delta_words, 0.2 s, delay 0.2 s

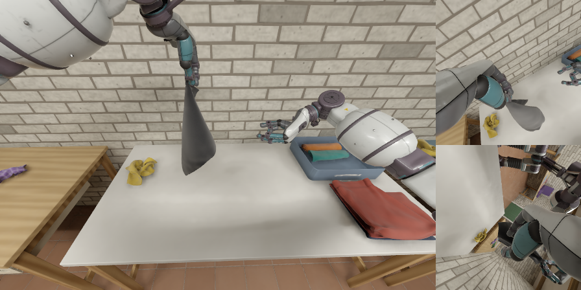R 190 354 553, -85 25 46, -36 34 -87, 20, tips 21 30 154, 23 86 155, 9 54 93. L -79 138 491, 12 99 0, -7 1 -100, 0, tips 22 -57 149, 30 -68 153, 6 -67 153. Base. Head 0 38. Camera 1502, 0 61 79, 100 0 0

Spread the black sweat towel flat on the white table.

R left 2 down 3 near 6 tipaway 18 ccw 5 tipright 4 close 2t500501500i500499500 L right 7 up 30 away 5 cw 1t503480491i499518492m500506497 B500500500
